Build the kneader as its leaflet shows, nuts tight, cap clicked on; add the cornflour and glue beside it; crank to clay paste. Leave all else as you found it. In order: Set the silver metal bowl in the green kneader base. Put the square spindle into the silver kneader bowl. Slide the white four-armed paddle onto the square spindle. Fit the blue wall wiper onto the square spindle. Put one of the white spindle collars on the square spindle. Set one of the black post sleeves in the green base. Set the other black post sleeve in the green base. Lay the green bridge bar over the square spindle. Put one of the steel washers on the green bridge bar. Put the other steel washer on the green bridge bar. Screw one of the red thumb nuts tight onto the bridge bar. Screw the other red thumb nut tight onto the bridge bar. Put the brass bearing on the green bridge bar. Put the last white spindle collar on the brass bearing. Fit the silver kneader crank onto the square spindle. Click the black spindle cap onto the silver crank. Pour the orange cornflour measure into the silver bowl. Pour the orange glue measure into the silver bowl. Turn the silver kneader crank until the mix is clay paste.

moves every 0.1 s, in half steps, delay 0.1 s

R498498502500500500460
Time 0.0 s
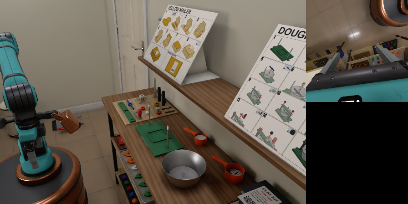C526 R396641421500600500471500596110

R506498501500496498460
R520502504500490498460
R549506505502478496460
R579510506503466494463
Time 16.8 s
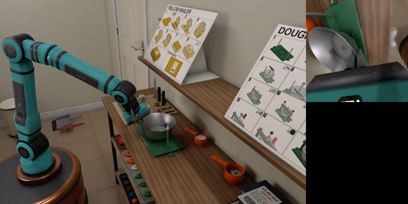C526 R487666499534593513413537467004

hold
R496500504502500498500
R498496500500500498500
R498496502500502500500
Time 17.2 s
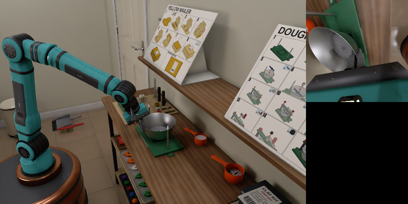C526 R487666500535593513413537468004

hold
hold
R498496500500500498500
hold
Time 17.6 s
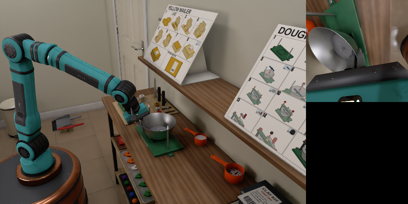C526 R487666500534593513413537468004

hold
R498496498500498498500
R500496496500492498500
R501496492500488498500
R503494492500486498500
R503494490500486500500
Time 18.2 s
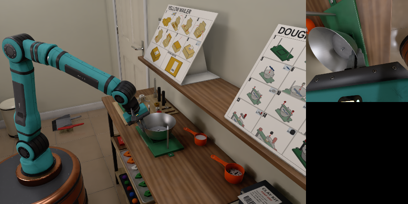C526 R488666499534593515414537464004

R503492492500486500500
R501494492500486500500
R501494492500486498500
R501496494500488498500
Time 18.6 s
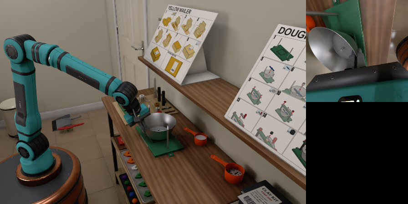C526 R488666497532593517417536457004

R502498498500492498500
R500498502
R496498504500502498500
R492498505
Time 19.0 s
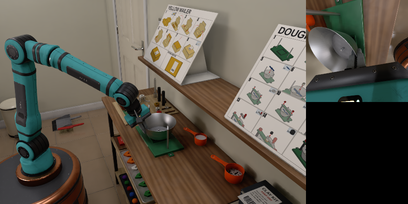C526 R489666497532593518420537453004

R492498503500504500500
R494498501
R496498496502498500500
R499498494502496500500
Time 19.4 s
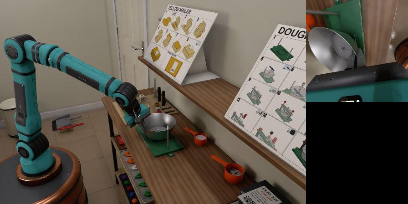C526 R488666497532593518419537455004

R501498494
R498496502500502498500
R496496504500502498500
hold
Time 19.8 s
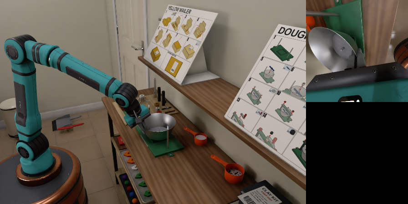C526 R489666496533593518419537454004

hold
hold
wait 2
R496496504500504498500
R497494508502510498500
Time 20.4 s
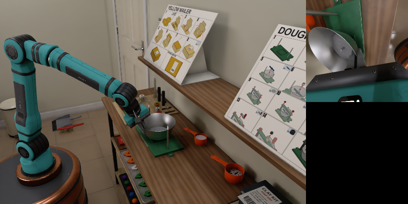C526 R488666497533593518419537454004

R495494511502514500500
R495494513502516500500
R495494513500516500500
R495494513500516498500
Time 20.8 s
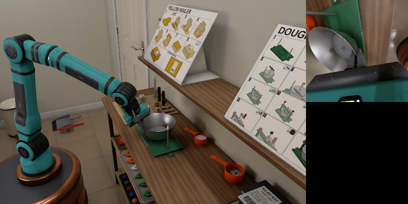C526 R488666498533593516416537461004

R495494513500516498500
R495494513502516498500
R495494511502514498500
R495494511502514498500
